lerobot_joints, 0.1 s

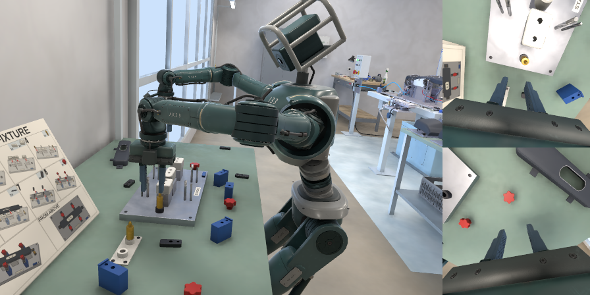R joints 111 41 -110 83 -74 86 -20, 530 -246 139, 0 0 -100, 85 -52 0, 44. L joints 115 63 -115 105 101 -85 -50, 440 322 111, 0 0 -100, -100 -1 0, 36. Torso joints 357. Base. Camera 233 1179 482, 4 -96 -28, -100 -6 7
{"right_j1.pos": 110.5, "right_j2.pos": 40.9, "right_j3.pos": -110.0, "right_j4.pos": 82.7, "right_j5.pos": -74.0, "right_j6.pos": 85.9, "right_j7.pos": -19.9, "right_grip.pos": 40, "left_j1.pos": 115.3, "left_j2.pos": 62.9, "left_j3.pos": -115.0, "left_j4.pos": 105.0, "left_j5.pos": 100.6, "left_j6.pos": -85.0, "left_j7.pos": -50.3, "left_grip.pos": 32, "t1.pos": 357.1, "forward.pos": 0.0, "left.pos": 0.0, "turn_left.pos": 0.0}

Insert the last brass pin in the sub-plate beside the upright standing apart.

{"right_j1.pos": 110.5, "right_j2.pos": 40.9, "right_j3.pos": -110.0, "right_j4.pos": 82.6, "right_j5.pos": -74.0, "right_j6.pos": 85.9, "right_j7.pos": -19.9, "right_grip.pos": 40, "left_j1.pos": 113.7, "left_j2.pos": 65.9, "left_j3.pos": -114.4, "left_j4.pos": 97.2, "left_j5.pos": 99.3, "left_j6.pos": -86.4, "left_j7.pos": -60.5, "left_grip.pos": 32, "t1.pos": 357.2, "forward.pos": 0.0, "left.pos": 0.0, "turn_left.pos": 0.0}
